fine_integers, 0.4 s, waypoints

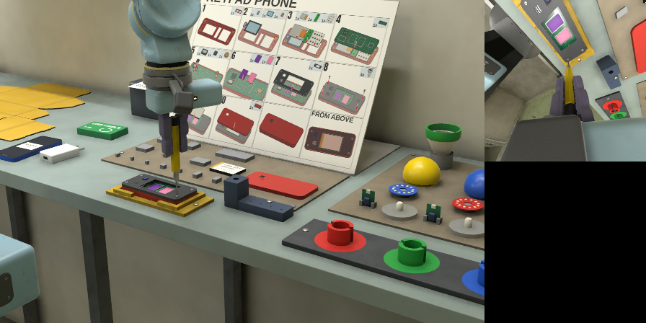R 393 -163 98, -1 0 -100, 92 -39 -1, 12. Base. Camera -332 -830 421, 76 56 -34, 59 -81 -2
39307,-16322,9782,-26154,-17293,183,1165,0,0,0

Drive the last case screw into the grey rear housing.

39783,-15936,9480,-31190,-3273,199,0,1,-2,0
